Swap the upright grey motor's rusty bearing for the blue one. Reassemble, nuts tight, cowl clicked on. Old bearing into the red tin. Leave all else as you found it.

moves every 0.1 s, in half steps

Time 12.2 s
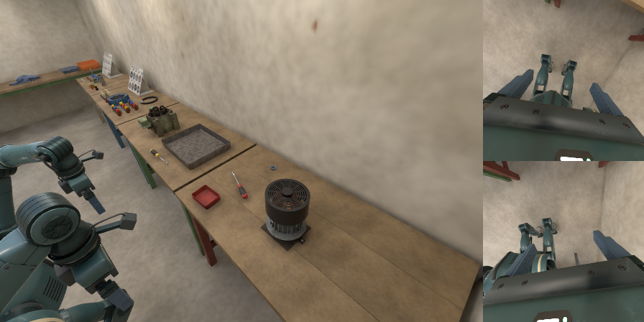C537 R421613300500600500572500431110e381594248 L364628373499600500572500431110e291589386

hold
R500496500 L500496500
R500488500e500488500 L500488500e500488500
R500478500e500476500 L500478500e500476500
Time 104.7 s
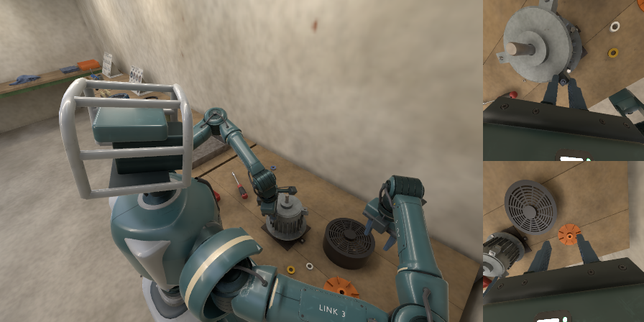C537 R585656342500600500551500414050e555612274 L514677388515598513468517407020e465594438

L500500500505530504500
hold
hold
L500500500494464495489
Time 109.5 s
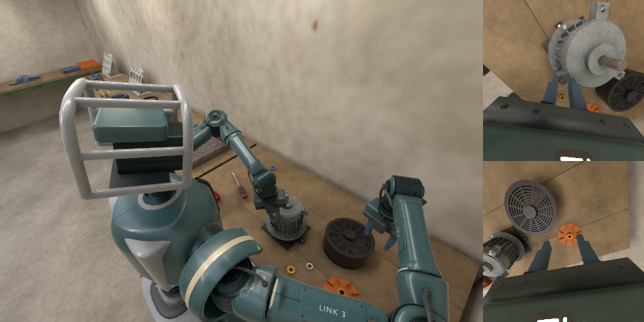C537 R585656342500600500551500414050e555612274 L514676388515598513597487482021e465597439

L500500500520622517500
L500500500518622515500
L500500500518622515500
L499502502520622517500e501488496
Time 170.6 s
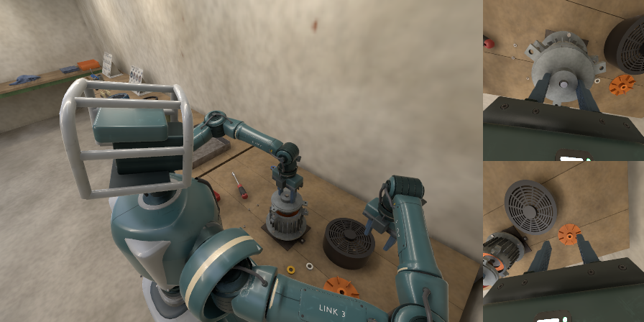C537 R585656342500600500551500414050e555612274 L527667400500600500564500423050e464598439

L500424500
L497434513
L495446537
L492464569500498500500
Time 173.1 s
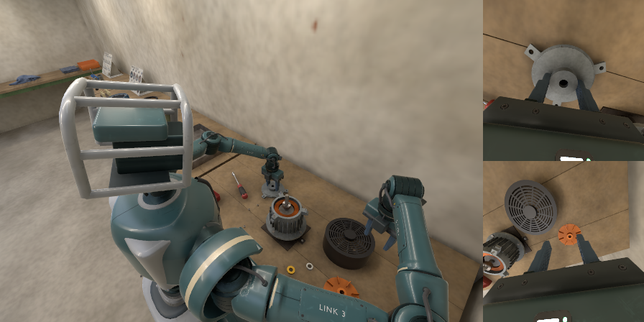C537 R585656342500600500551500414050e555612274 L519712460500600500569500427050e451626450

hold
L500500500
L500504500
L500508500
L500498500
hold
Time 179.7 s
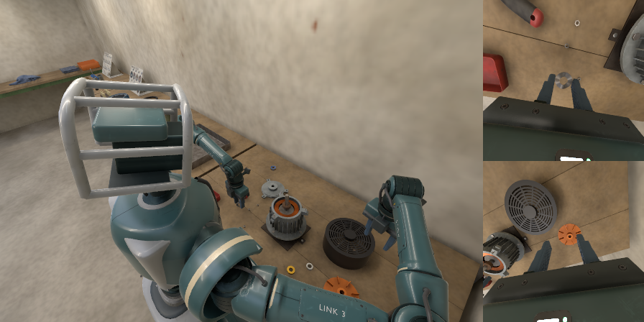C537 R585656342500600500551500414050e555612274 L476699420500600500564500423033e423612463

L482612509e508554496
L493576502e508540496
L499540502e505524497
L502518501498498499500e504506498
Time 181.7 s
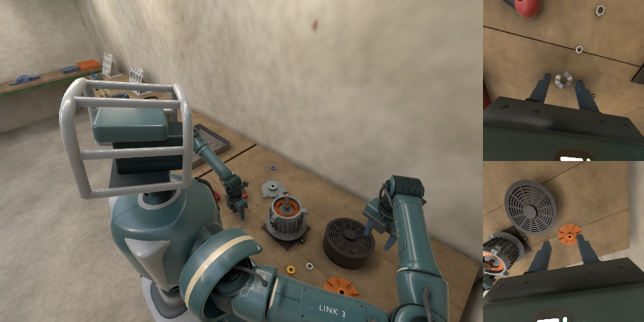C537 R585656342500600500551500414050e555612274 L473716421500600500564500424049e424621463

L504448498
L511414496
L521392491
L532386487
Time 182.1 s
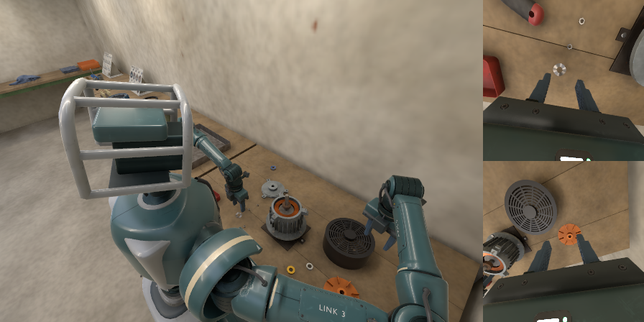C537 R585656342500600500551500414050e555612274 L476698420500600500565500424049e423613463

L544386482e524440494
L553390477e540438487
L564396473
L573402470
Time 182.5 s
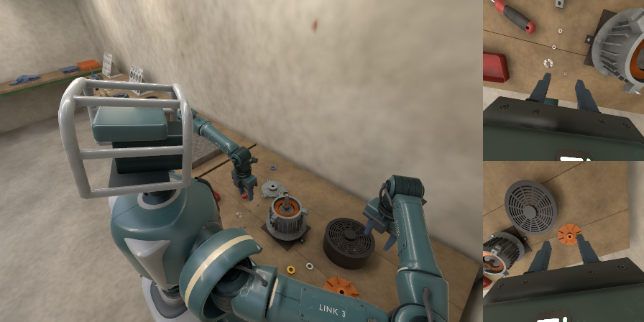C537 R585656342500600500551500414050e555611274 L488675415500600500565500424049e430601461

L581412466
L588418464
L595428462
L599438460e580468445
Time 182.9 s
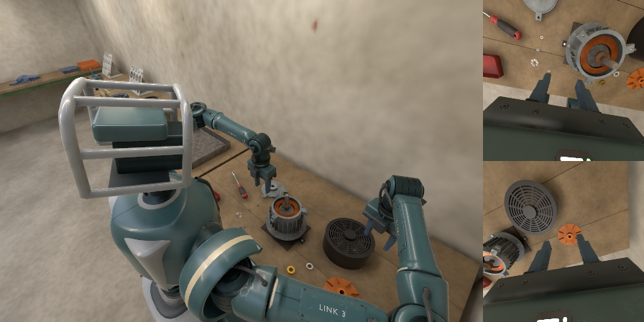C537 R585656342500600500551500414050e555611274 L504661409500600500565500424049e445594453

L603458459
L602480460
L580518468
L554552480
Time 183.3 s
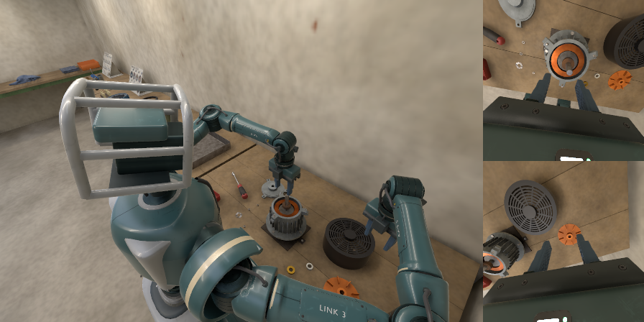C537 R585656342500600500551500414050e555612274 L525658400499600500565500424049e461592441

L526576493
L508584499
L502582501
L500570500
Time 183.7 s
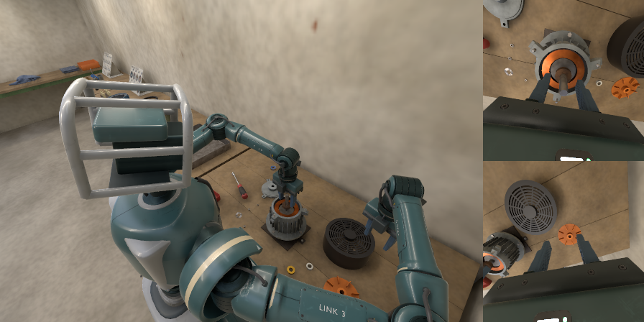C537 R585656342500600500551500414050e555612274 L528674400500600500565500424049e465601439

L500546500
L499522502
hold
hold
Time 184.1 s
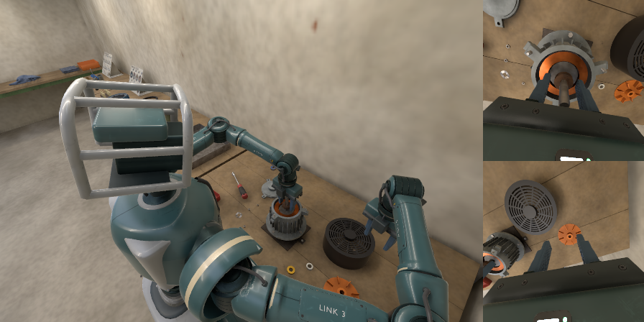C537 R585656342500600500551500414050e555612274 L527679400500600500565500424049e466605439

L500500500
hold
L500500500500500500460
L500500500500500500460
L500500500500500500460
L500500500500500500464
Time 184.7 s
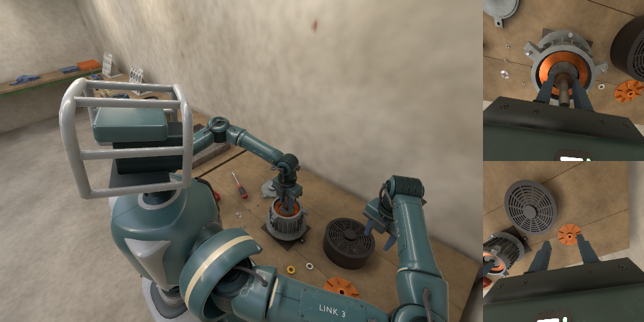C537 R585656342500600500551500414050e555612274 L527679400500600500565500424034e466605439

hold
hold
L500496500
L500480500
L500462500
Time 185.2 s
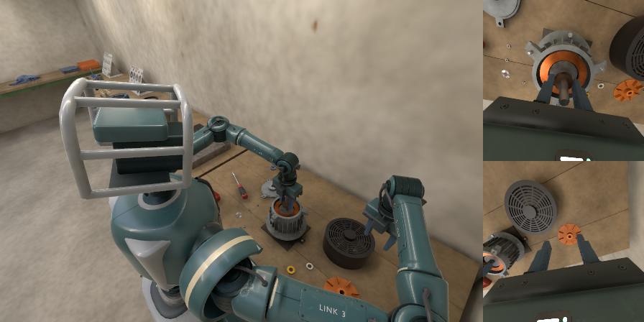C537 R585656342500600500551500414050e555612274 L527676400500600500565500424034e466604439

L500444500
L498436499
L498432499
L496436502
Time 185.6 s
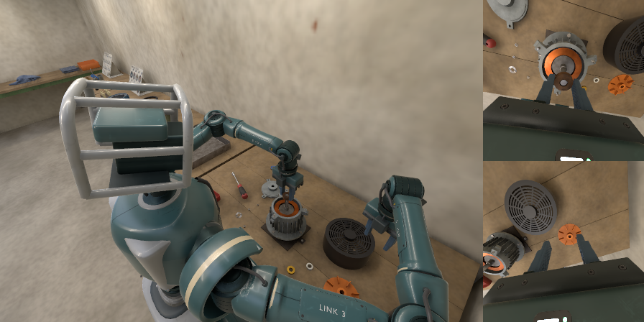C537 R585656342500600500551500414050e555612274 L527663400500600500565500424034e464598439

L478448510e476464513
L455464522
L426488542
L402508554
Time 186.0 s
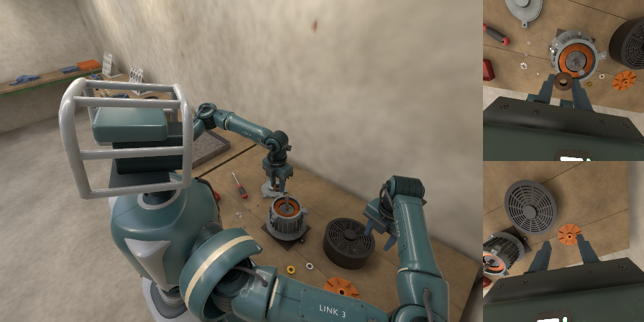C537 R585656342500600500551500414050e555612274 L516657406501600500565500424034e456592445

L392522560
L390528559
L391534558e392512550
L394538557e389514542
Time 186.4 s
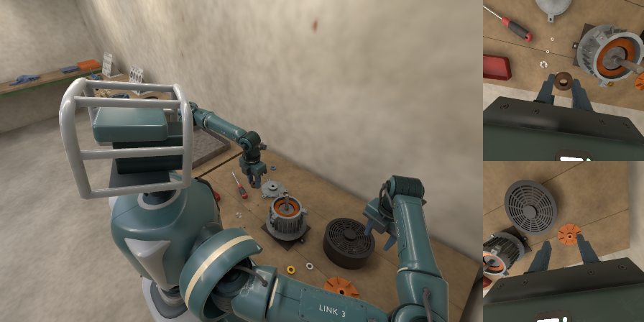C537 R585656342499600500551500414050e555612274 L496662416501600500565499424034e434594458

L394540557
L394544557
L394546557
L397546557
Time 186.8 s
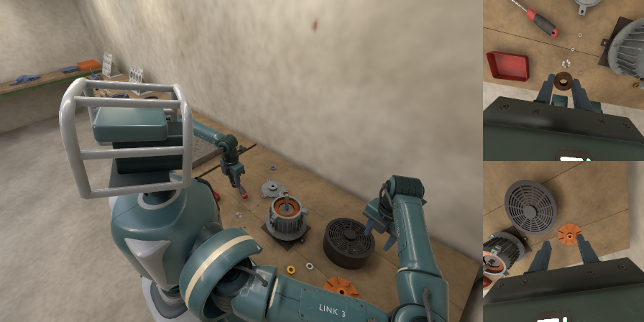C537 R585656342500600500551500414050e555612274 L474671428500600499565499424034e409600464

L398548556
L400552554
L400554554
L402556554
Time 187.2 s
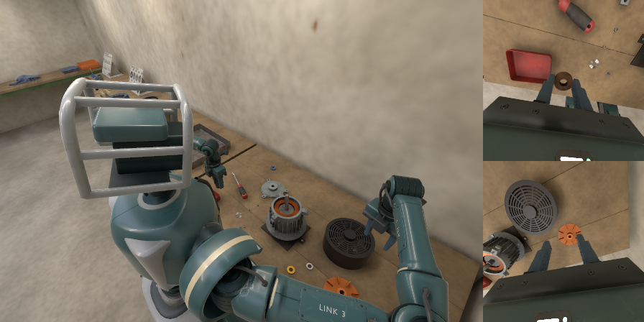C537 R585656342500600500551500414050e555612274 L450683441500600499565499424034e383609460

L405560554503500500500
L409566552
L423570542
L442568532
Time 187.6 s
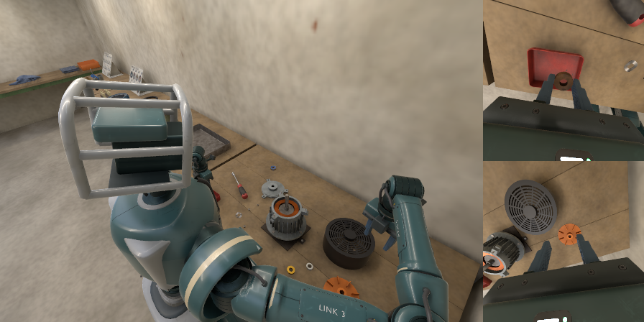C537 R585656342500600500551500414050e555612274 L433697451500600500564500424034e364614450

L469548518
L489526507500500500500
L500512500
L502510501
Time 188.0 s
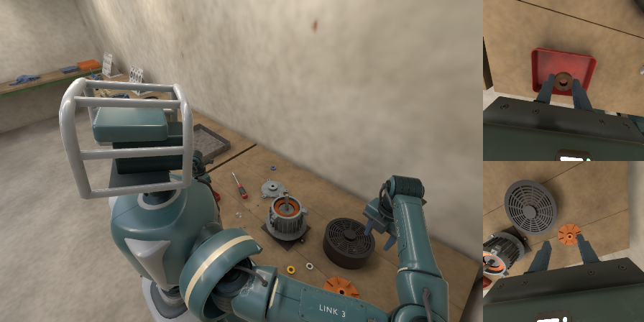C537 R585656342500600500551500414050e555612274 L430703452500600500564500423034e362614449

hold
L500502500
hold
hold
L500516500
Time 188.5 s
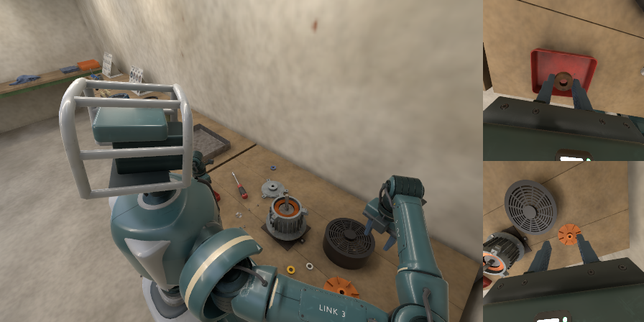C537 R585656342500600500551500414050e555612274 L430703452500600500564500423034e363614450

L500536500
L500554500
L503558500
L503542500
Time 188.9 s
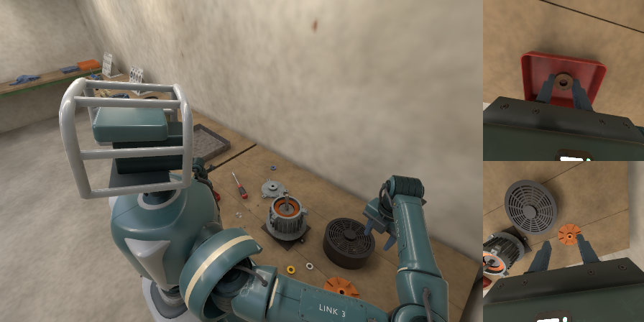C537 R585656342500600500551500414050e555612274 L430713452500600500564500423034e368616453

L500522500
hold
hold
hold
L500500500
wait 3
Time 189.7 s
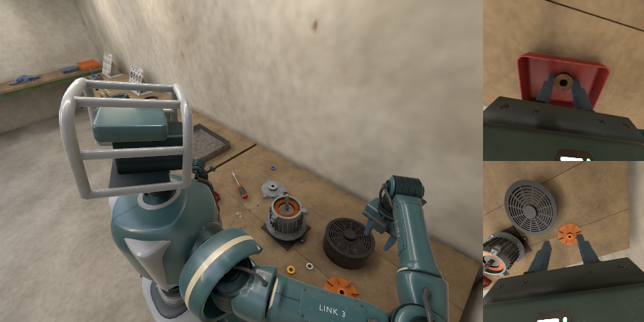C537 R585656342500600500551500414050e555612274 L430715452500600500564500423034e369616454

L500500500500500500516
hold
hold
hold
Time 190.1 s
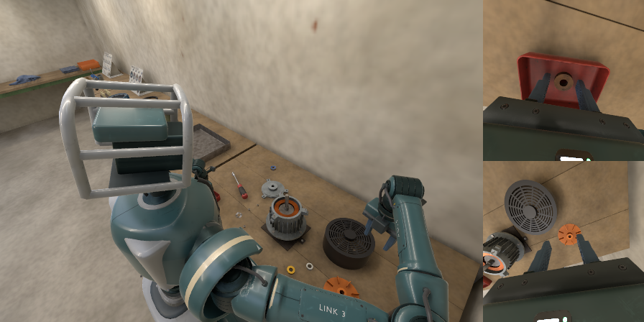C537 R585656342500600500551500414050e555612274 L430715452500600500564500423050e369616454

L500496500
L500484500
L498470499
L498456499
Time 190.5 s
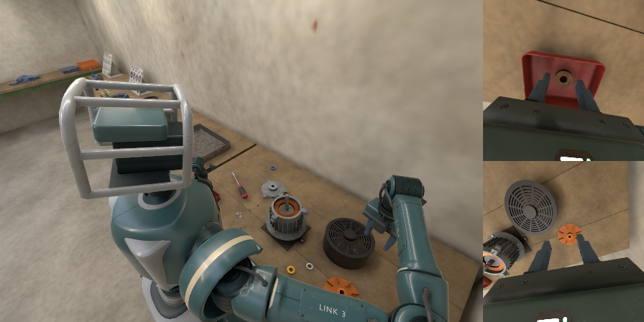C537 R585656342500600500551500414050e555612274 L430711452500600500564500423050e367616453

L509448505501490498500
L531446519504462493500
L558452533507436488500
L588462548506420484500
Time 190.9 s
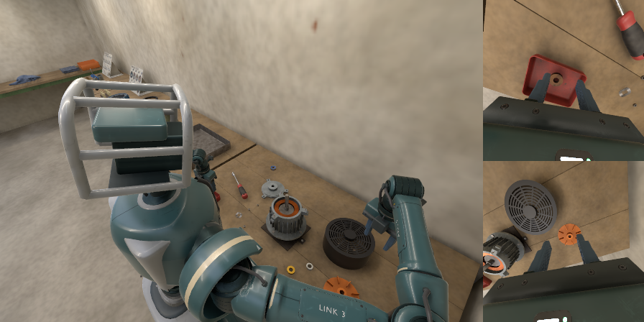C537 R585656342500600500551500414050e555612274 L438701457505600505585498447050e366614452

L607474559507410480500
L617482562503400474500e585496542
L617488562502394470500e587496537
L618490565498392465500
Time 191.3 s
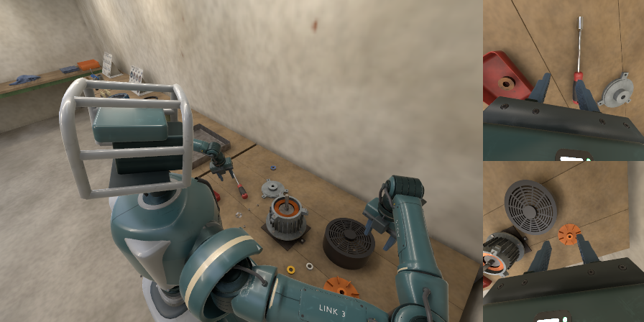C537 R585656342500600500551500414050e555612274 L463697470516597516597481516050e382614460

L616494564495390459500
L618496565492388454500
L619498564487388450500
L619500564483392446500
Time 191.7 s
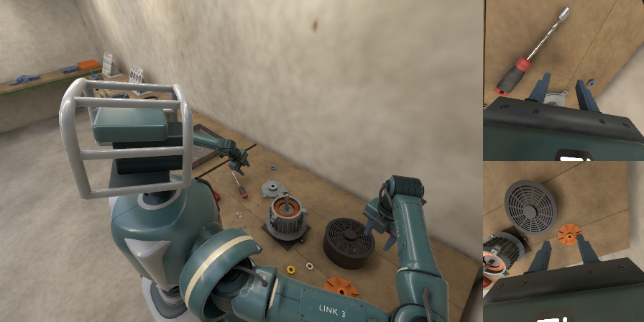C537 R585656342500600500551500414050e555612274 L487697483529591529546460579050e399618464

L618500565481396445500e582532501
L615502565480402444500e585536496
L616504564478410442500e588542488
L616508564475418443500
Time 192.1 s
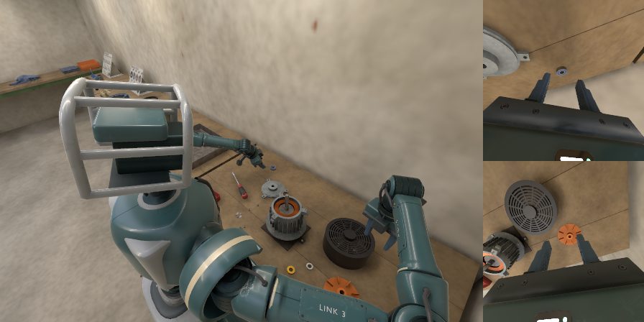C537 R585656342500600500551500414050e555612274 L512697496540582540470471591050e417625463

L609508560475426445500
L591512550477434449500
L566514537483450462500
L533514520491474479500
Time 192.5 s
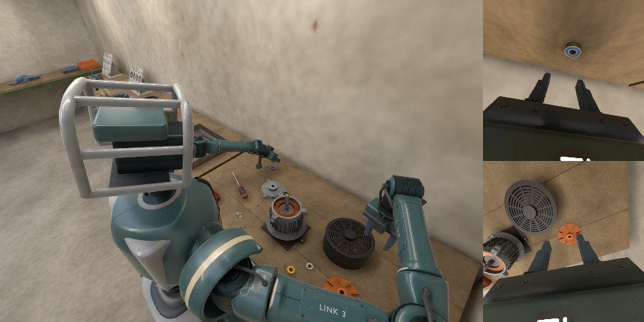C537 R585656342500600500551500414050e555611274 L529700505547575546430499572050e434634457

L509512508499492492500
L497514503
L497512503
hold
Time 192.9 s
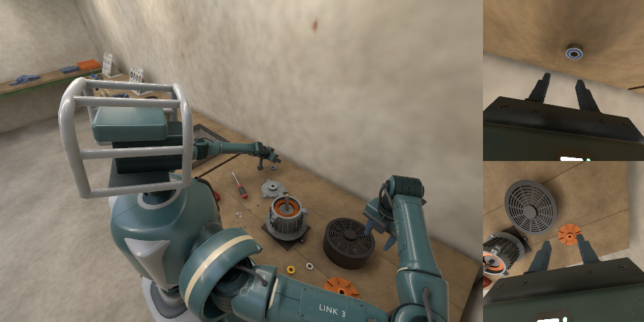C537 R585656342500600500551500414050e555611274 L529702506548574547429500571050e436636455

L500502500
hold
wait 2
L486516501
L476534503
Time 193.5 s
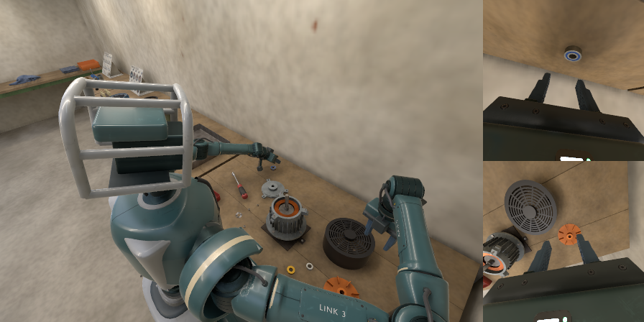C537 R585656342500600500551500414050e555611274 L528703506548574547430500571050e435637455

L479554503499500502500
L494556500
L501544498
L500522500
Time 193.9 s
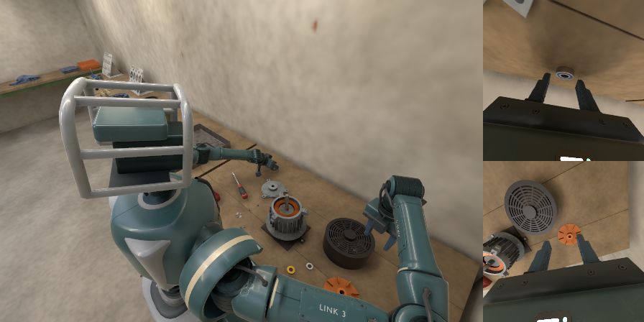C537 R585656342500600500551500414050e555611274 L526713506547575547430500571050e437642453

hold
hold
hold
L502502501
L502506501
